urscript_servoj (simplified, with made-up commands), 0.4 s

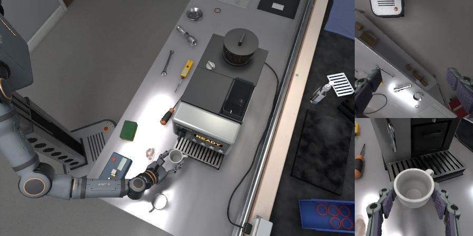R joints -7 49 67 -58 39 -88, 528 -474 101, 79 36 -50, 42 -91 0, 59. L joints 3 143 113 142 -75 14, 402 336 499, 0 0 -100, 0 100 0, 106. Torso joints 887. Camera 470 -721 1113, 12 38 -92, 93 -36 -2
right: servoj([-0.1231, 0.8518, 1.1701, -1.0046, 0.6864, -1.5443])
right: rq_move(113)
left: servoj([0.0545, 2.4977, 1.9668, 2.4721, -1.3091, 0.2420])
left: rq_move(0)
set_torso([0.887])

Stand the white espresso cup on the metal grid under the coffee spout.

right: servoj([0.1107, 0.7875, 0.9444, -1.1557, 0.7274, -1.4885])
right: rq_move(134)
left: servoj([0.0599, 2.4926, 1.9702, 2.4679, -1.3128, 0.2457])
